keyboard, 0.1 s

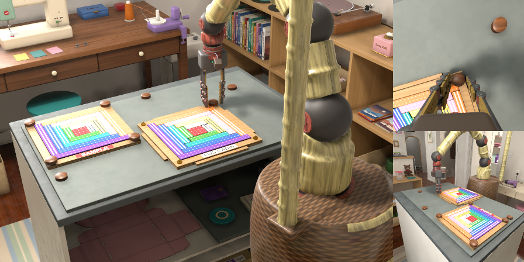R 31 869 1736, -1 100 0, 97 1 23, 43. Base. Camera 920, -2 50 87, 100 3 0

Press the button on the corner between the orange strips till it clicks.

> r4
